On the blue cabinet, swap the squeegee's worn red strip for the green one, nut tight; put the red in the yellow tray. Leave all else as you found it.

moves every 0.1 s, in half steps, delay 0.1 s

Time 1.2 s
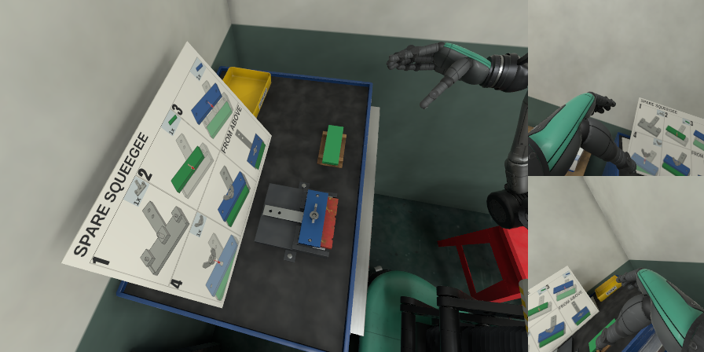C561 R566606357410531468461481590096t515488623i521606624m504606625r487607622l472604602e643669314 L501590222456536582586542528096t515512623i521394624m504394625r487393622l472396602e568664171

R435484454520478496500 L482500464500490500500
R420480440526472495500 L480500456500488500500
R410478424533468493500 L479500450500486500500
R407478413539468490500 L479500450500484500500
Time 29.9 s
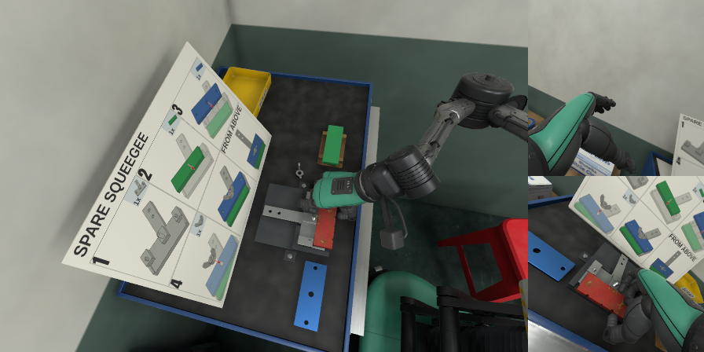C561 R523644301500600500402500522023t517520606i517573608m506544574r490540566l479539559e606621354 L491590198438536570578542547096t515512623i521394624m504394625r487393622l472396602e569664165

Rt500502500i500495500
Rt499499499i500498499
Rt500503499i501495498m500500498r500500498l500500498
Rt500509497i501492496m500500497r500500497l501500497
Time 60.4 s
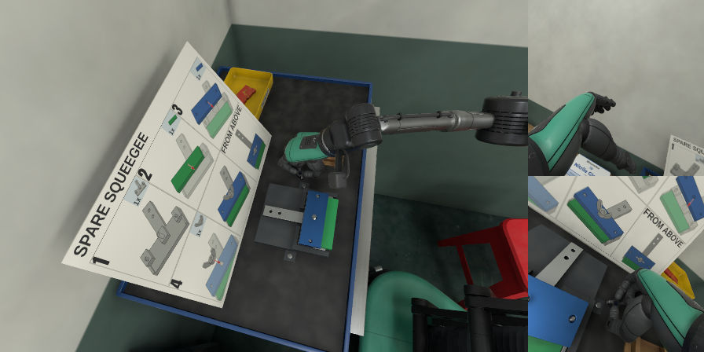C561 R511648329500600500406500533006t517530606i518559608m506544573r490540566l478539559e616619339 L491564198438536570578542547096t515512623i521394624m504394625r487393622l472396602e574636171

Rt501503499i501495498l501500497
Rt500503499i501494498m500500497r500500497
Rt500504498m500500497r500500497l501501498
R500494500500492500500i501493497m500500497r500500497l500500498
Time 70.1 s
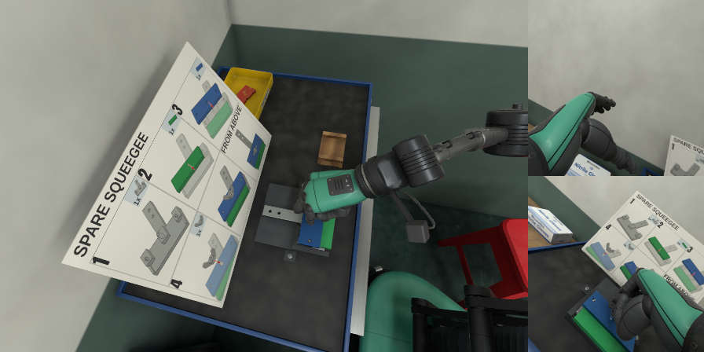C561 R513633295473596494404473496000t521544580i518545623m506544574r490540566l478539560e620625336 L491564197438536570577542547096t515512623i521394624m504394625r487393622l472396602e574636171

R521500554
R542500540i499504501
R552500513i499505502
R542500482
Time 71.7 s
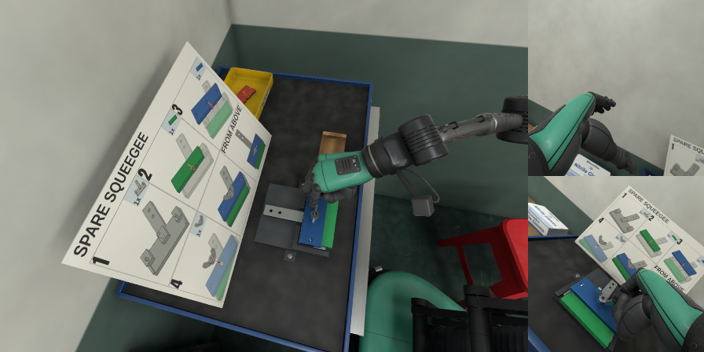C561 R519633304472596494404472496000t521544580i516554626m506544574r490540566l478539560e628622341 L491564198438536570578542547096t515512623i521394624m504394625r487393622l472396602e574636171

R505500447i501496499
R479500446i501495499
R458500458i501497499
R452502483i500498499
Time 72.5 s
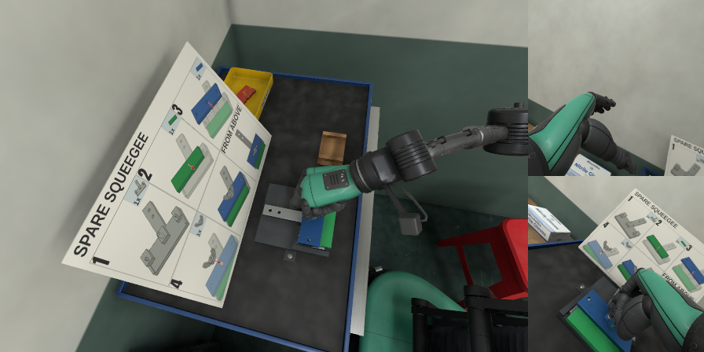C561 R513633300473596493404472496000t521544580i518545624m506544574r490540566l478539560e622624338 L491564197438536570578542547096t515512623i521394624m504394625r487393622l472396602e574636171

R547500532i499504501
R550500501i500502501
R537500472
R513500452
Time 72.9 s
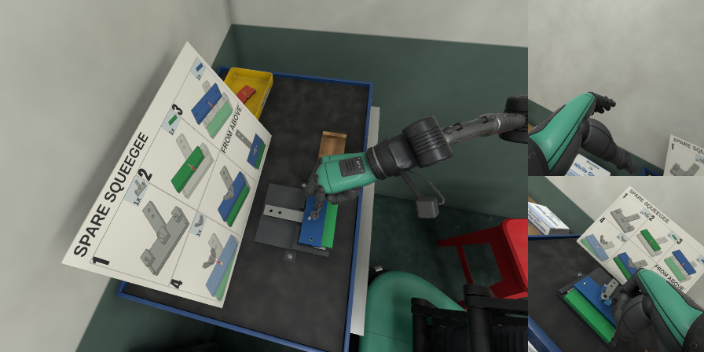C561 R521634302472596494404472496000t521544580i517551625m506544574r490540566l478539560e631622341 L491564198438536570578542547096t515512623i521394624m504394625r487393622l472396602e574636171

R487500445i500498499
R463500455
R451500477
R455498508i500502501
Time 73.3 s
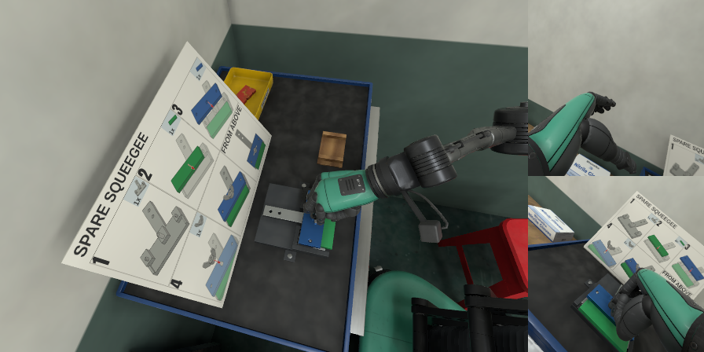C561 R517634294473596494404472496000t521544580i518544623m506544574r490540566l478539560e625625337 L491564198438536570577542547096t515512623i521394624m504394625r487393622l472396602e574636171

R471498537i499506502
R497500551
R523500552i499504501
R542500538i499504501
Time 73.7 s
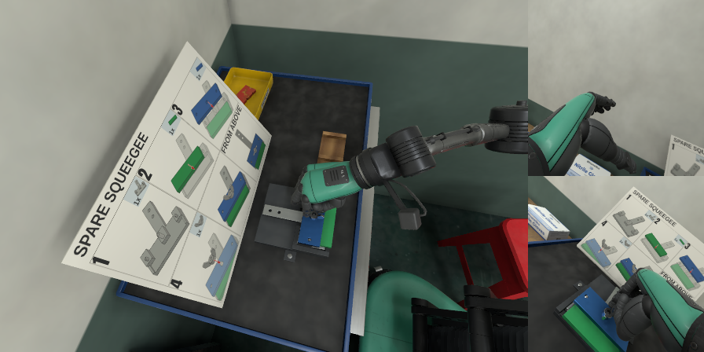C561 R513633301473596494404472496000t521544580i517547624m506544574r490540566l478539560e622624337 L491564197438536570578542547096t515512623i521394624m504394625r487393622l472396602e574636171

R551500511i499503501
R542500480
R522500456
R495500446
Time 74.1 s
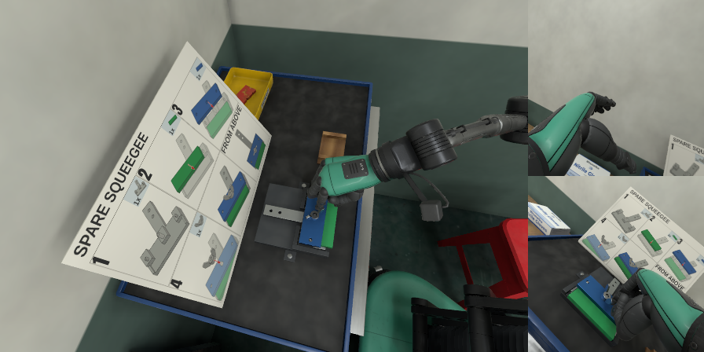C561 R521634302472596494404472496000t521544580i516554626m506544574r490540566l478539560e631622341 L491564198438536570578542547096t515512623i521394624m504394625r487393622l472396602e574636171

R469500449i500498499
R455500468i500499500
R450500499i500499500
R465500530
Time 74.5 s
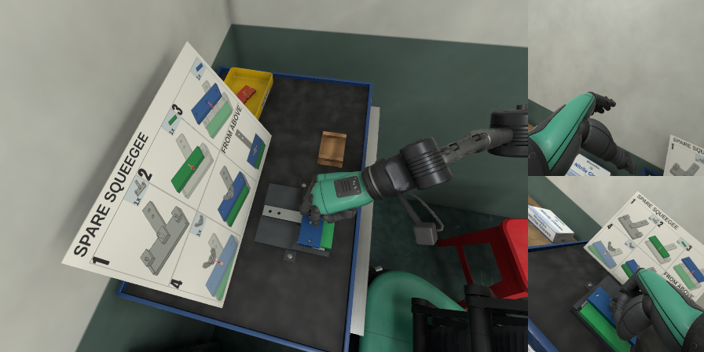C561 R514634295473596494404473496000t521544580i518544623m506544574r490540566l478539560e621626336 L491564197438536570577542547096t515512623i521394624m504394625r487393622l472396602e574636171

R489500549i499503501
R515500553i499504501
R538500542i499504501
R545500524i499504501
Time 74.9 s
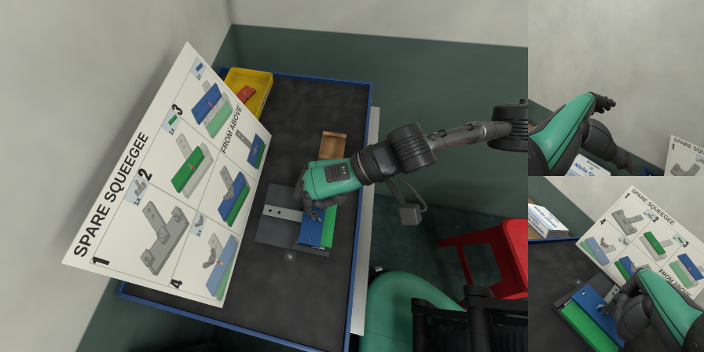C561 R514634302472596494404472496000t521544580i517548624m506544574r490540566l478539560e623624338 L491564197438536570578542547096t515512623i521394624m504394625r487393622l472396602e574636171

R536500502i499504501
R517498492
R500496496
R488484501i500501500
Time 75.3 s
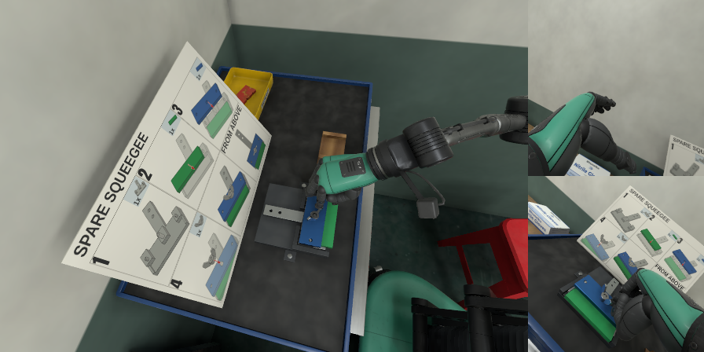C561 R520634304472596494404472496000t521544580i517550625m506544574r490540566l478539560e630622341 L491564198438536570578542547096t515512623i521394624m504394625r487393622l472396602e574636171

R484466504i500501500
R486456503i500501500
R490456499
R494468497i500502501
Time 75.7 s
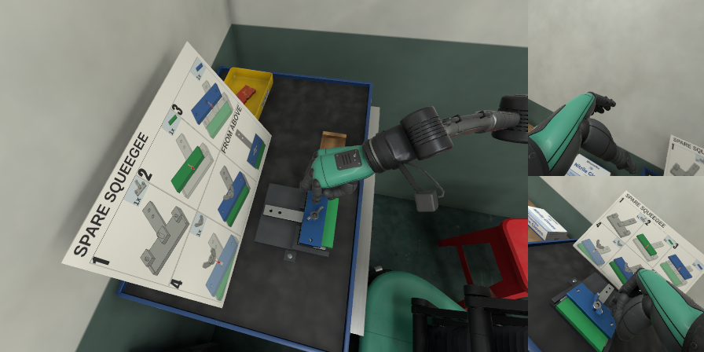C561 R517627304473596494404472496000t521544580i517547624m506544574r490540566l478539560e626621341 L491564198438536570578542547096t515512623i521394624m504394625r487393622l472396602e574636171

Ri500502501
hold
hold
Rt499500502i499503501
Rt499498518i498517504
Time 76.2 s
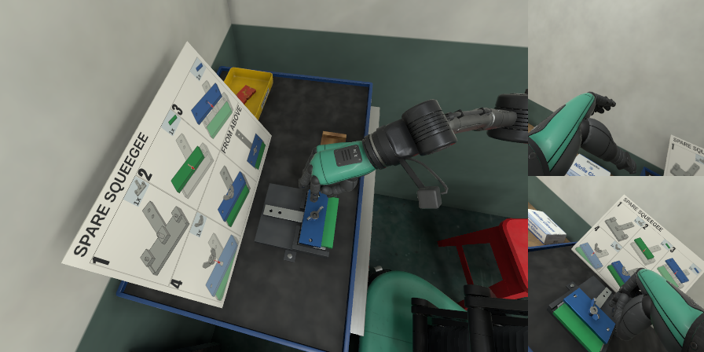C561 R516624304473596494404472496000t521544580i518548625m506544574r490540566l478539560e623620341 L491564198438536570578542547096t515512623i521394624m504394625r487393622l472396602e574636171

Rt496481538i497537503
Rt495458540i498548499l501500500
Rt496449523i500540495
Rl501500500
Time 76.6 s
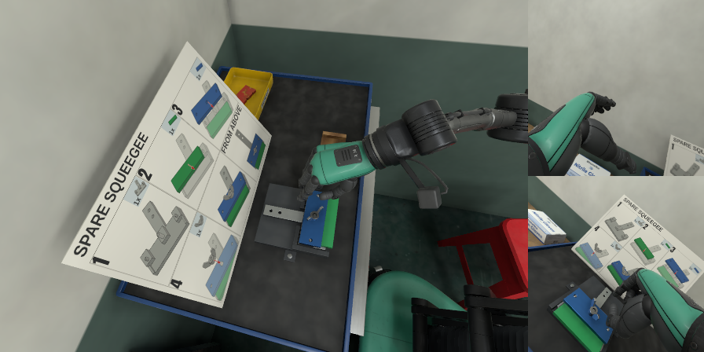C561 R516624304473596494404472496036t517516623i515590628m506544574r490540566l478539560e623620341 L491564198438536570578542547096t515512623i521394624m504394625r487393622l472396602e574636171

Rt499483498
Rt499493498i500506498
hold
R500498500500496500500t500508501i500497500
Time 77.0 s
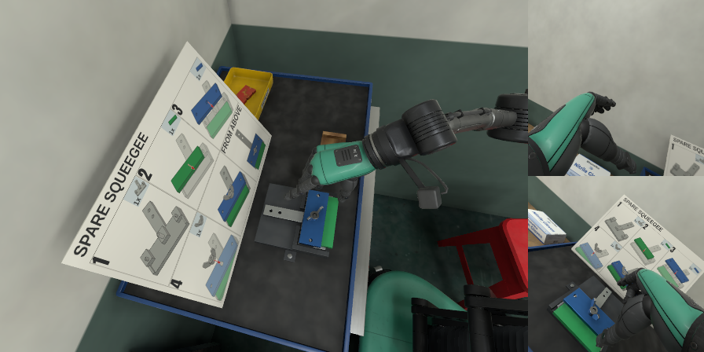C561 R516624304473596494404472496068t515490623i515601625m506544574r490540566l478539560e623620341 L491564198438536570578542547096t515512623i521394624m504394625r487393622l472396602e574636171

R500500500502486498500t500515502i499490501
R498502498506474495500t500515498i499489500
R498504496508460495500t500513491i500495499
R499506494509448493500t501512484i501499497
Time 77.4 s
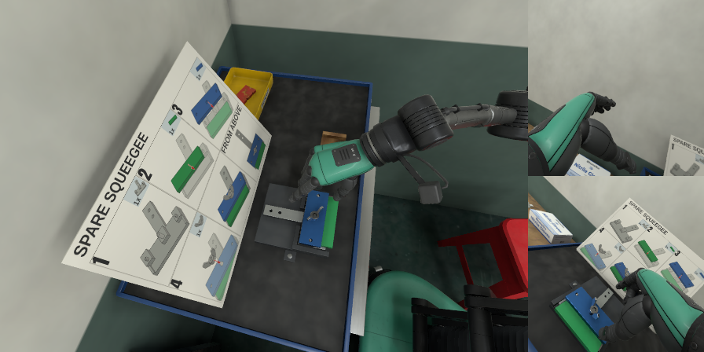C561 R516625303475597493405475483047t515504623i515590627m506544574r490540566l478539560e622618343 L491564198438536570577542547096t515512623i521394624m504394625r487393622l472396602e574636171

R499508494509438491500t501509486i500495490
R497506492511428491500t501510491i501489482
R497506490511422491500t501512496i501490484
R497506490513422491500t501510499i501491492
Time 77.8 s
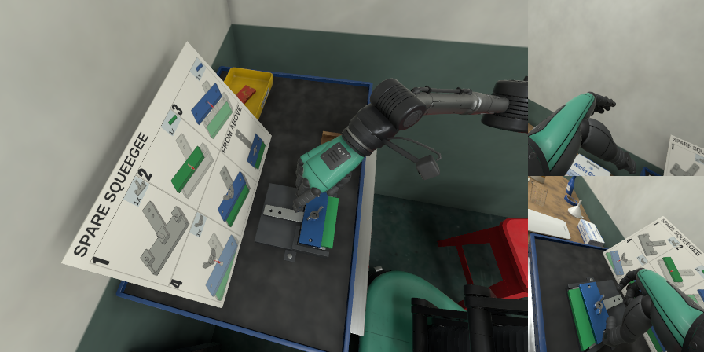C561 R516626302485599492422483440028t516518607i516579612m506544574r490540566l478539560e614613344 L491564198438536570577542547096t515512623i521394624m504394625r487393622l472396602e574636171

R495508490513422489500t501510499i501490498
R497508490513424489500i501488500
R497506492511430491500t500498499i501497498r500500499l500500499
R497508492509440493500t499493500i500501500r500501500l501500500
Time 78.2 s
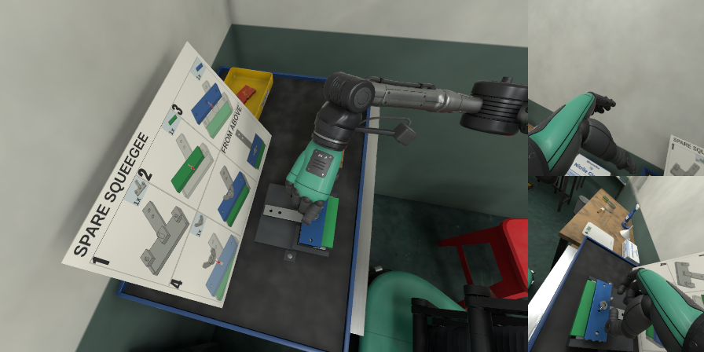C561 R516628300496600496465495407011t517529606i517567608m506544574r490540566l478539560e599608338 L491564198438536570577542547096t515512623i521394624m504394625r487393622l472396602e574636171

R499514494508456495500t500498500i500497500
R502520496506474497500t500502501i500496501
R500526500502488498500
R500528500t500503499i500498499
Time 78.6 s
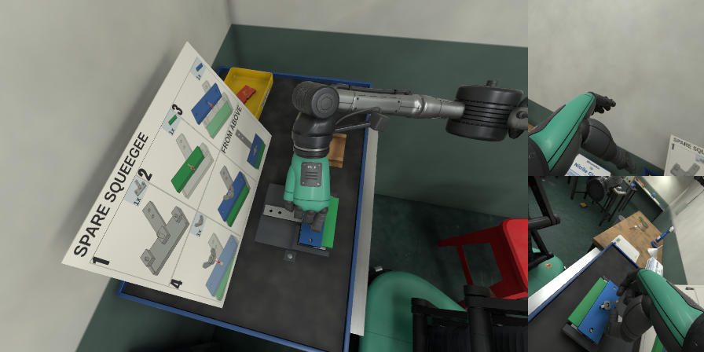C561 R516631299500600500491500400014t517526606i517566608m506544574r490541566l479539560e593606334 L491564197438536570578542547096t515512623i521394624m504394625r487393622l472396602e574636171

R500528500500500500500t501511496i502489495m500500498r500500498l500500498
R500522500500512502500t500501500i500499500m500500501r500499500l499500500
R502512500502542500500t500503499i500496499m500499500r500500499l500500499
R502504502502572500500t500497502i499505503m500500501r500500501l500500501
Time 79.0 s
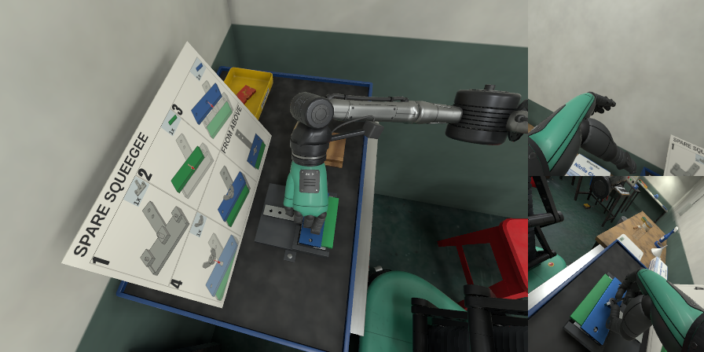C561 R515636299500600500490500401003t518533605i519559605m506543573r490540565l479539559e594608334 L491564198438536570578542547096t515512623i521394624m504394625r487393622l472396602e574636171

R502500502500586502500t500498501i499504502
R502500504500588502500i499505502
R500500502500588500500i499504502
R498502500500588500500i499504502
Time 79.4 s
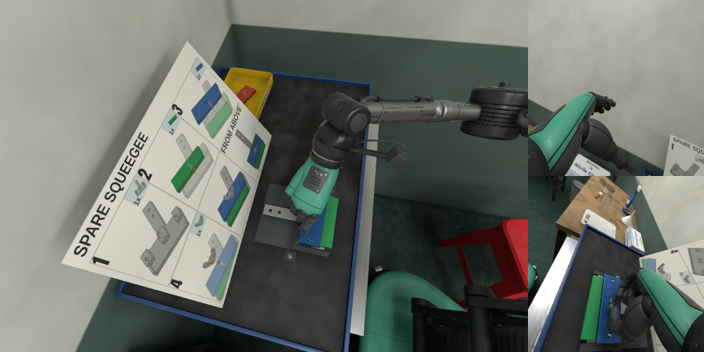C561 R516637299500600500439500421008t517530606i518563607m506543574r490540566l478539560e606613340 L491564198438536570578542547096t515512623i521394624m504394625r487393622l472396602e574636171

R498502500500588500500
R500502502502588500500t501500500
R498502502502588500500t502500500
R498502504502588500500
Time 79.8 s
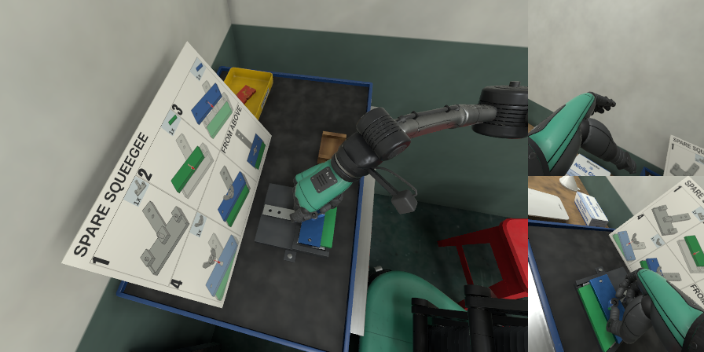C561 R516637299500600500402500479009t515530607i518563607m506543574r490540566l478539560e612616340 L491564197438536570577542547096t515512623i521394624m504394625r487393622l472396602e574636171

R498502504500588500500t504500500
R499502506500590500500t505500500
R499502506502592500500t507500500
R499502508502582498500i498503501
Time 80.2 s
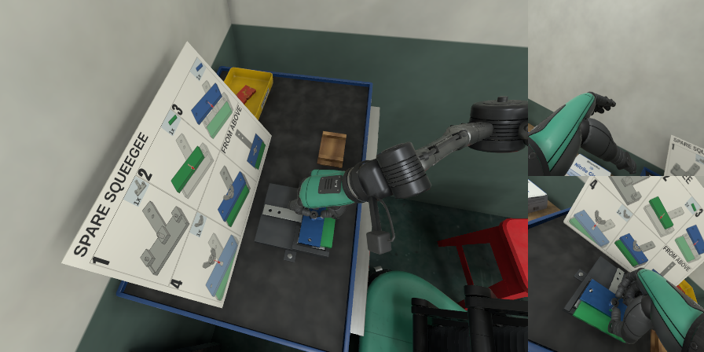C561 R517637298499600499408500539009t512530607i519564608m506543574r490540566l478539560e605621332 L491564197438536570577542547096t515512623i521394624m504394625r487393622l472396602e574636171

R501502508502550498500t510501499
R501502510t513501499
Rt514501499
Rt515501499i497504501
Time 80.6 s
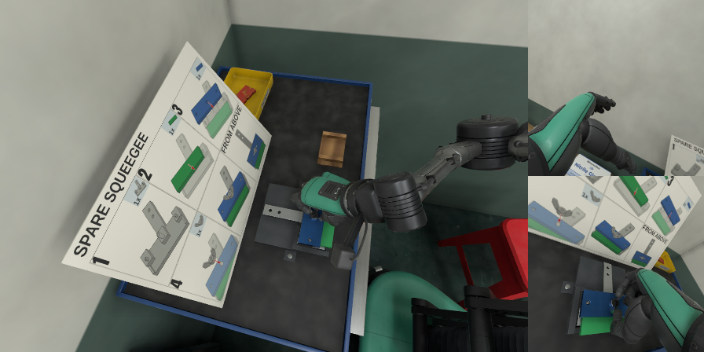C561 R516637298499600500422500563009t510530607i519564608m506543574r490540566l478539560e602622328 L491564197438536570578542547096t515512623i521394624m504394625r487393622l472396602e574636171

R501502512500496498500t516497499i496508501
R501500512500468498500t517490500i495515500
R499496510500448498500t517484500i493523500
R499484510500452500500t517479506i490533508
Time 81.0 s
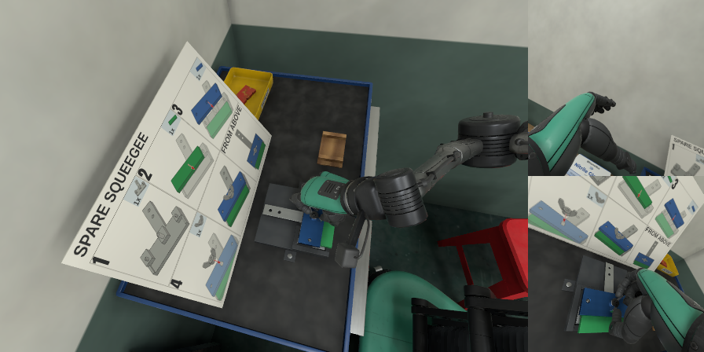C561 R516637298500600500416500555012t513527606i518564606m506543574r490540566l478539560e604621330 L491564197438536570578542547096t515512623i521394624m504394625r487393622l472396602e574636171

R500474502500464500500t508479513i495524515
R500462498500466500500t494482516i500511514e502476522
R500450498500466504500t489485511i503503508
R501436506502470516500t490489503i504505501
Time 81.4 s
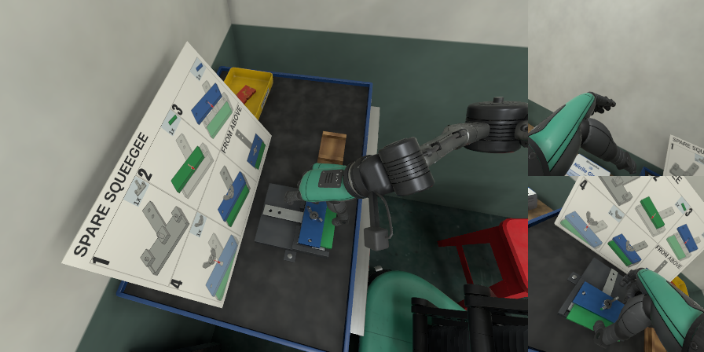C561 R516632300500600500404500527057t528500620i512601622m506543574r490540566l478539560e607618336 L491564198438536570578542547096t515512623i521394624m504394625r487393622l472396602e574636171

R503428514503478530500t493494499
R506424520504488546500t496496499
R508428521505496556500i500501500
R508434519505500554500
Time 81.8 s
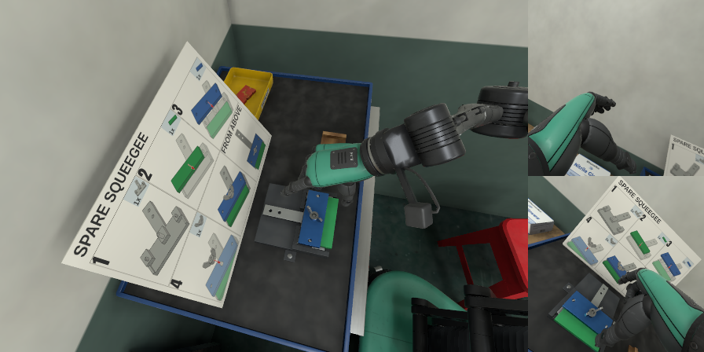C561 R516616303475597503404474510071t516489623i516606623m506543574r490540566l478539560e617614344 L491564198438536570578542547096t515512623i521394624m504394625r487393622l472396602e574636171

R506444516502500546500
R503456512502498536500
R501470510503498528500
R501484506
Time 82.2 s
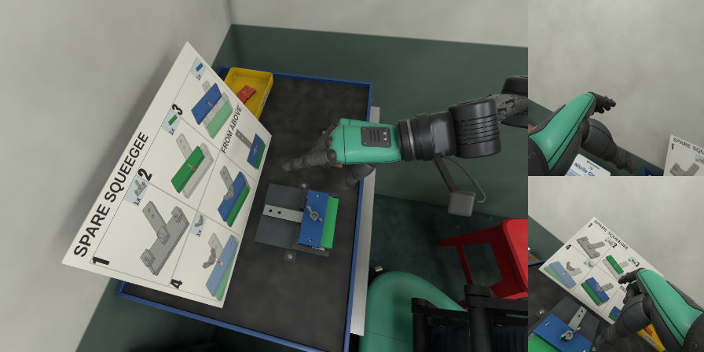C561 R516604306447584505416446508071t516488623i515606624m506543574r490540566l478539560e627614347 L491564197438536570578542547096t515512623i521394624m504394625r487393622l472396602e574636171

hold
hold
hold
hold
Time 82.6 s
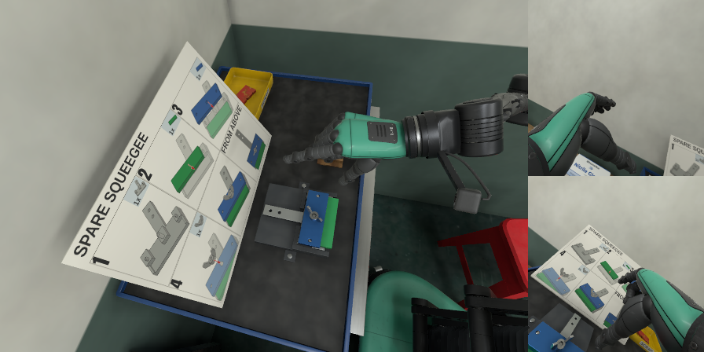C561 R516603307443582506418443508071t516488623i515606624m506543574r490540566l478539560e627614347 L491564198438536570578542547096t515512623i521394624m504394625r487393622l472396602e574636171

hold
hold
hold
hold
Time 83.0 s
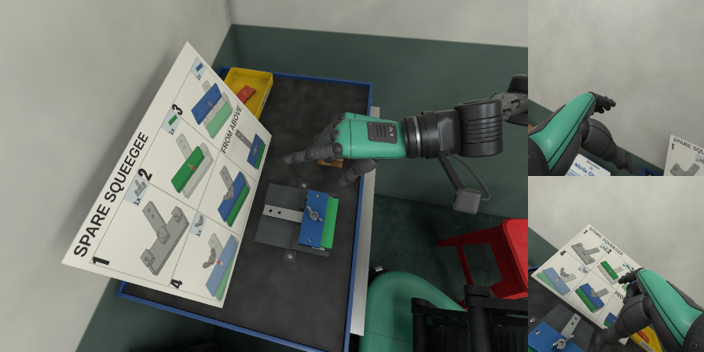C561 R516603307443582506418443508071t516488623i515606624m506543574r490540566l478539560e627614347 L491564198438536570578542547096t515512623i521394624m504394625r487393622l472396602e574636171

hold
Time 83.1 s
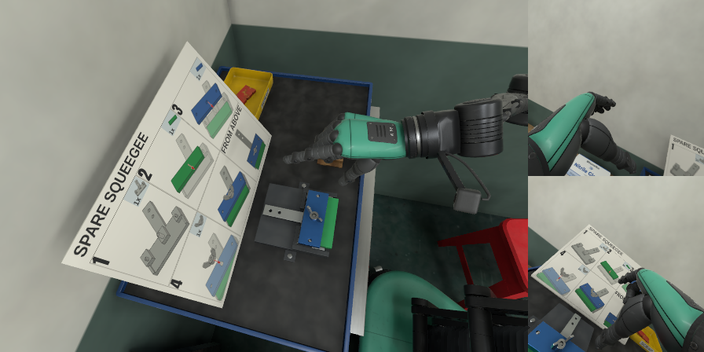C561 R516603307443582506418443508071t516488623i515606624m506543574r490540566l478539560e627614347 L491564198438536570578542547096t515512623i521394624m504394625r487393622l472396602e574636171

hold
hold
hold
hold
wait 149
done
